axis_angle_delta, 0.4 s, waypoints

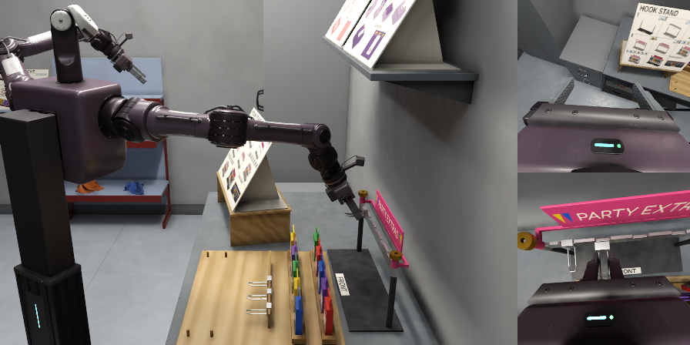R 415 -759 205, 27 -45 -85, -86 -51 0, 18. L 587 220 510, 48 -50 -72, -72 -69 0, 110. Base. Camera -929 -1208 827, 81 48 -33, 51 -86 0

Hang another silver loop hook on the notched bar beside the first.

right position: 0.4 -0.7 -0.4; rotation: 0.79 0.33 0.51 1.0; gripper: 1.0
left position: 0.0 0.0 0.0; rotation: -0.86 0.52 0.00 0.1
base: 0.0 0.0 0.0
